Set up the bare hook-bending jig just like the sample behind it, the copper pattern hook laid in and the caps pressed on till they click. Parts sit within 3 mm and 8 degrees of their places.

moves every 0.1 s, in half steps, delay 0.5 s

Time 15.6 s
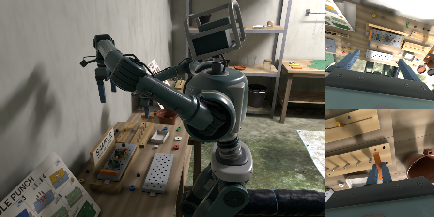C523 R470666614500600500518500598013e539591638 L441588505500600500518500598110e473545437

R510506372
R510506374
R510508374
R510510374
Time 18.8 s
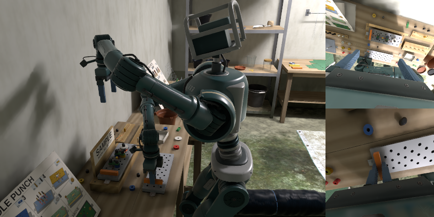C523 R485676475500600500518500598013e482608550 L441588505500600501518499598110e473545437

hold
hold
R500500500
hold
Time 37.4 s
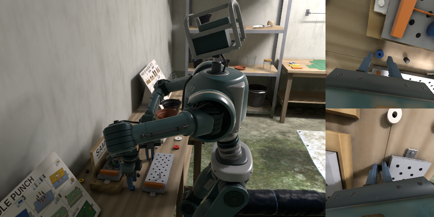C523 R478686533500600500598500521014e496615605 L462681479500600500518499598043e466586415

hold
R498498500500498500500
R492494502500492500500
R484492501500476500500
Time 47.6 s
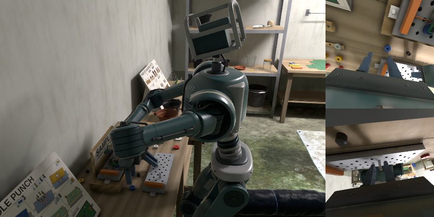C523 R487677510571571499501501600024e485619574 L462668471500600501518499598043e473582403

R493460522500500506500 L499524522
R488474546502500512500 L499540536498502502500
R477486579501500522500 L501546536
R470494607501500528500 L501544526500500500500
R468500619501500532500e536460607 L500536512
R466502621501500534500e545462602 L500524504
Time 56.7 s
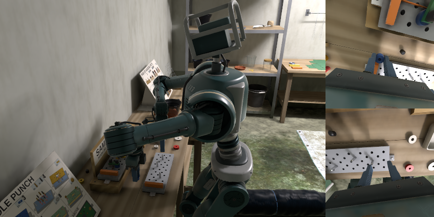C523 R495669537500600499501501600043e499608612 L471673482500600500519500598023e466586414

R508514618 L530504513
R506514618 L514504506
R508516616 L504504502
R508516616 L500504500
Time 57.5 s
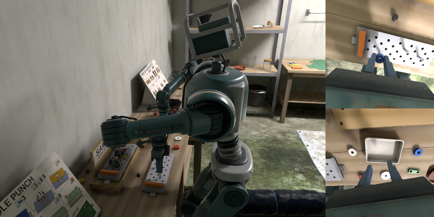C523 R497674587500600500501500600043e546596639 L492672491500600500519500598023e461589428

R503514536
R501514518
R500512506
hold
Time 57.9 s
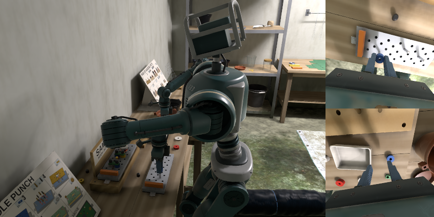C523 R498677610500600500501500600043e560593640 L492672491500600500519500598023e461589428

R500502498
hold
hold
R500500500
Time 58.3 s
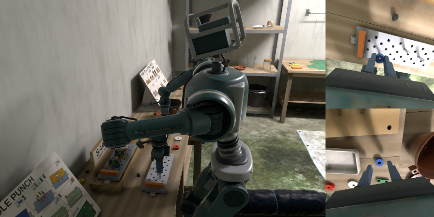C523 R498680614500600500501500600043e561593640 L492672491500600500519500598023e461589428

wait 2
R498516500 L500504498
R498530500 L500508496
R498530500 L500512498
R500520502 L500516500
L500524500
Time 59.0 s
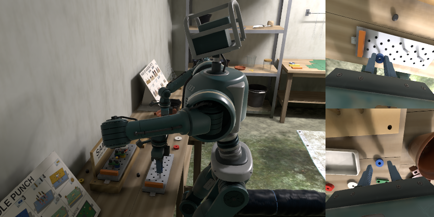C523 R498680613500600500501500600043e561593640 L492672491500600500519500598023e461589428

R500502500 L502532498
L502532498
L500526500
L500514500
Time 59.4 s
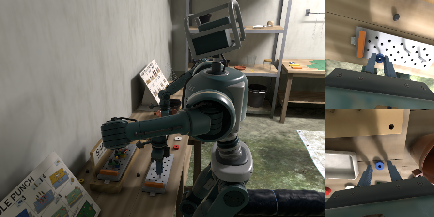C523 R497685613500600500501500600043e558595640 L492674490500600500519500598023e461591428

L500506500
hold
hold
L500500500
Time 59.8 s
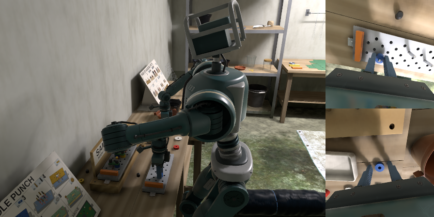C523 R497686613500600500501500600043e558595640 L492680490500600500519500598023e461595429

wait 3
R500500500500500500460 L500500500500500500534
R500500500500500500460
R500500500500500500460
hold
hold
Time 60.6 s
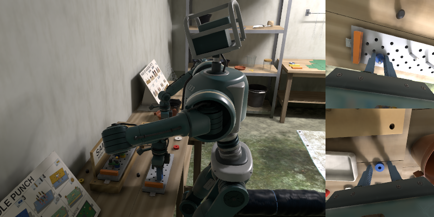C523 R497686613500600500501500600043e558595640 L492682490500600500519500598023e461596429

hold
R500492500 L500492500
R500472500 L500468500
R498458494 L494448500500498500500
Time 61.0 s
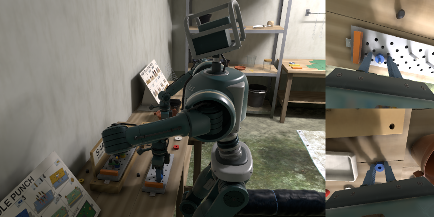C523 R497686613500600500501500600024e558595640 L492682490500600500519500598056e461596429

R497460480 L480438501500492500500
R493470456 L458436501500484500500
R489476424 L426434500500476500500
R487482398 L400434499500466500500
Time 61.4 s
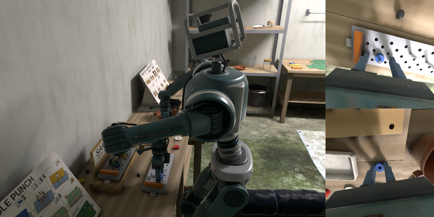C523 R497683614500600500501500600024e559594640 L492679490500600500519500598057e461594429

R488486384 L388434498500462500500
R486488381 L386436498500460500500e513466482
R486490381 L384438500500460500500e508466492
R486492381e389530468 L384442500500460502500
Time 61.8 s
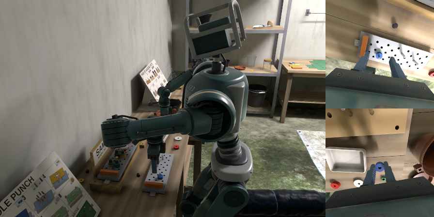C523 R496676604500600500501500600024e557594640 L483665490500600500508500600057e463584422

R488492382e383528454 L386448498500460502500
R488492382e384528442 L388456498500462500500
R488494380e386532428 L386466498500462500500
R486496381e395532418 L386480498500460502500
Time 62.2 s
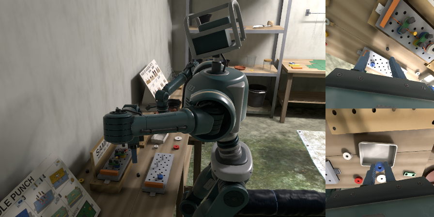C523 R494673579500600501501499600024e538600637 L459651490500600500479500598057e466577417

R486496381e403532407 L386490500500460502500
R488496382e413528399 L392502500498464502500
R488496382e424524391 L408514499498468502500
R488498388e438520394 L430528500500476502500
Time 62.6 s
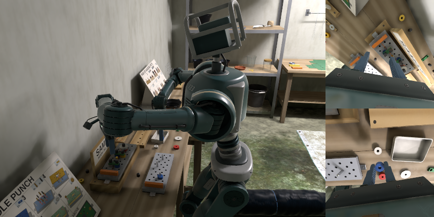C523 R492672553500600501501499600024e513607625 L434641489501600500451500587057e464574422

R489498404 L454546498500484502500
R492500428 L474566499500492502500
R496500454 L488580500
R497502472 L498586500
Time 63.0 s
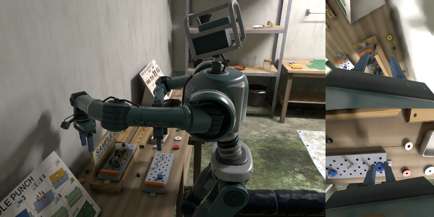C523 R489671528501600501501499600024e494613603 L411641489501600500430501571057e460576433

R498504488 L500584500
R500504498 L500572500
L500548500
L502528500
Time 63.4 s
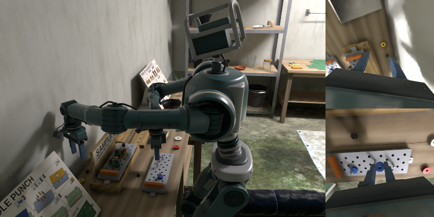C523 R488671512501600500501500600024e487615587 L405653489500600500424500565057e459584439

hold
L500504500
hold
hold
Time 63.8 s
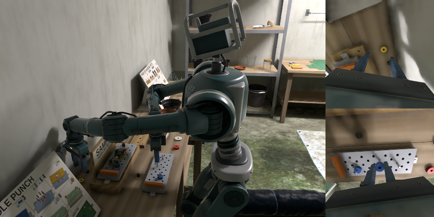C523 R488671510500600500501500600024e487616586 L405668489500600500424500566057e458592441

hold
R498504500500500502500
R498508500
R500512500
R500516500
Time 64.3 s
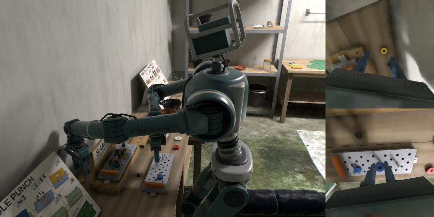C523 R488671510500600500501500600024e487616586 L405670489500600500424500566057e458593441

R500526500
R500534500
R502532500
R500526500
hold
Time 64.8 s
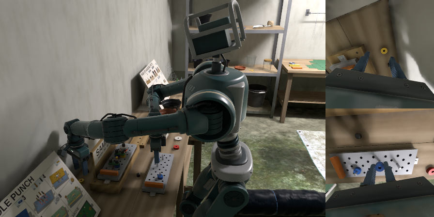C523 R488674510500600500501500600024e487617586 L405670489500600500424500566057e458593441

R500504500
hold
hold
R500502500500500500510
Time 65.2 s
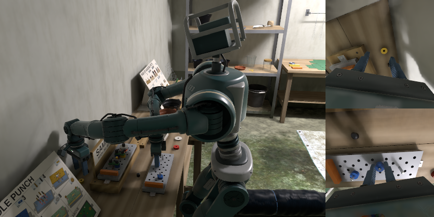C523 R488680510500600500501500600024e489620586 L405670489500600500424500566057e458593441

R500502500500500500509
hold
hold
R500490500
R500474500
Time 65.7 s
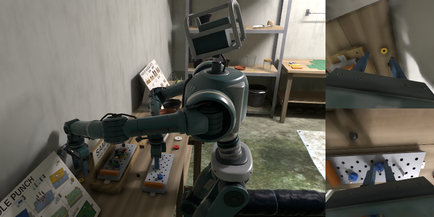C523 R488681510500600500501500600024e489620586 L405670489500600500424500566057e458593441

R500460500
R500456500e490476500
R496460508e492472508
R493470522
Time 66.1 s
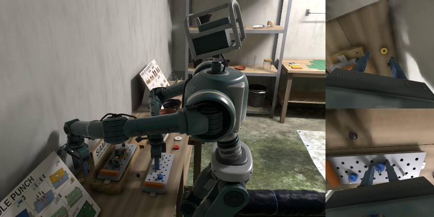C523 R488681510500600500501500600033e489620586 L405670489500600500424500566057e458593441

R488480552
R481488583
R474492607
R474498617
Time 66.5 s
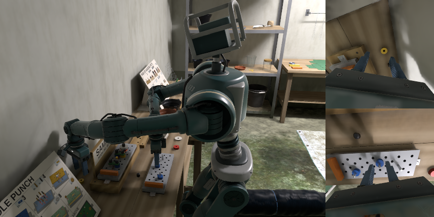C523 R487672511499600500501500600033e487615587 L405670489500600500424500566057e458593441

R472500619
R472502619
R472502621e573470576
R472504619e572472564
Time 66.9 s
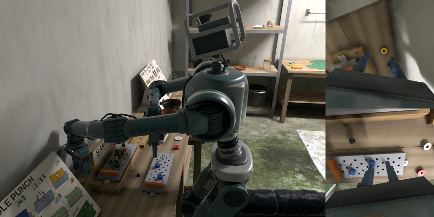C523 R483668527499600500501500600033e493611602 L405670489500600500424500566057e458593441

R472504619e570474554
R472506619500500498500 L500500500
R472506621
R474506619
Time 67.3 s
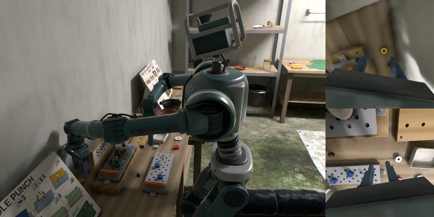C523 R478669549499600499501501600033e508606621 L405670489500600500424500566057e458593441

R476504609
R479504591
R484504567
R491504542
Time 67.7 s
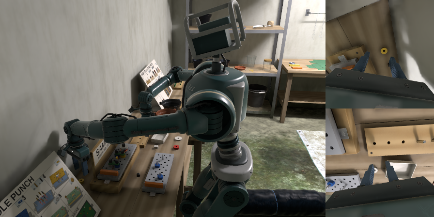C523 R471670575500600499501501600033e523601632 L405670489500600500424500566057e458593441

R495502524
hold
hold
hold
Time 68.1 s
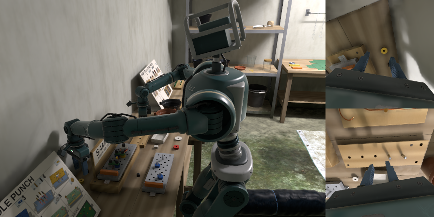C523 R466671597500600499501501600033e530600635 L405670489500600500424500566057e458593441

hold
hold
R500520498500500500491
R500536498
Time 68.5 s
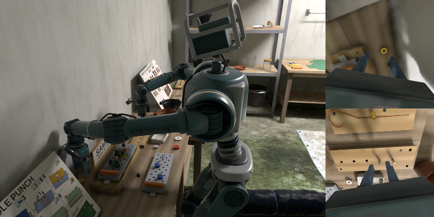C523 R465671601500600500501500600033e531600635 L405670489500600500424500566057e458593441

R500536500
R500524502
R500512500
Re496494500
hold
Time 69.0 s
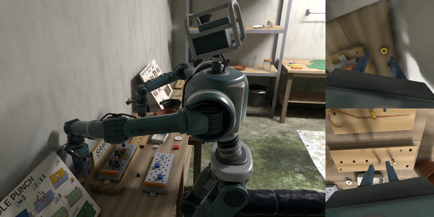C523 R465675601500600500501500600024e530601635 L405670489500600500424500566057e458593441

hold
R500500500500500500476
hold
hold
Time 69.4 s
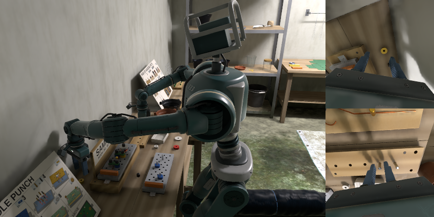C523 R465678601500600500501500600024e529602634 L405670489500600500424500566057e458593441

hold
hold
hold
R500496500
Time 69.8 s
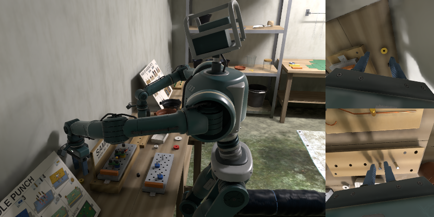C523 R465678601500600500501500600020e529602634 L405670489500600500424500566057e458593441

R500476500
R500454496
R503452482
R505466462
R510480428
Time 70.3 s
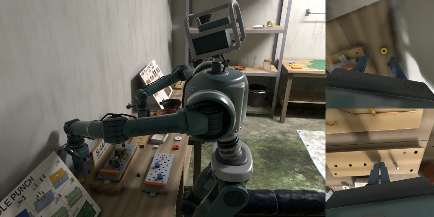C523 R465678601500600500501500600007e529601634 L405670489500600500424500566057e458593441

R515488396
R518492379e445510474
R518496375e435512466
R520500373e427516456
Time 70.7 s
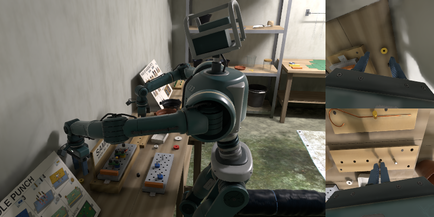C523 R465670598500600500501500600007e529599635 L405670489500600500424500566057e458593441

R520502375e424520445
R520504375e422520435
R520504373e424528425
R520504373e427528416
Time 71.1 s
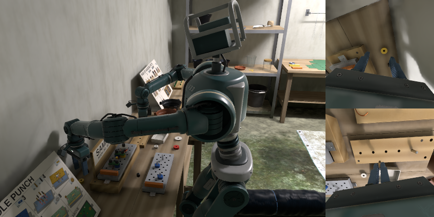C523 R469667576500600500501500600007e518601629 L405669489500600500424500566057e458593441

R520504373e429526402
R520506373e437524398
R520506373e446524388
R520506373e454518382
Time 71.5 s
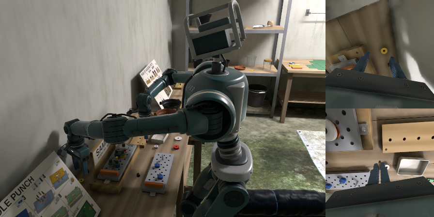C523 R475668546500600500501500600007e502606616 L405669489500600500424500566057e458593441

R520506377
R518508395
R513506414
R508506442
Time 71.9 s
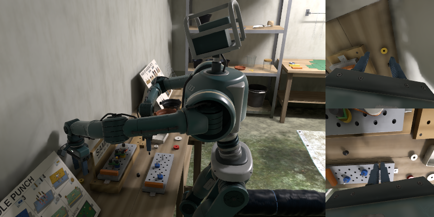C523 R479669522501600500501500600007e488611593 L405670489500600500424500566057e458593441

R505508466
R503508484
R500506496
hold
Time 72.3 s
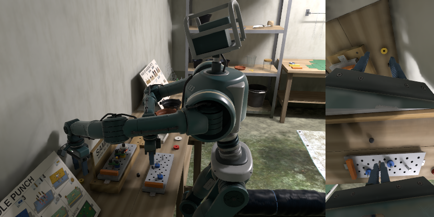C523 R483670497501600500501500600007e483615571 L405670489500600500424500566057e458593441

hold
hold
hold
hold
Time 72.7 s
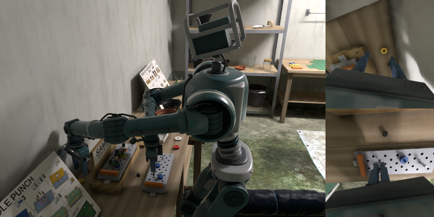C523 R484672491500600500501500600007e483616566 L405670489500600500424500566057e458593441

R500504500
R500508500
R500512500500500502500
R500514500
R500522500
R500526500
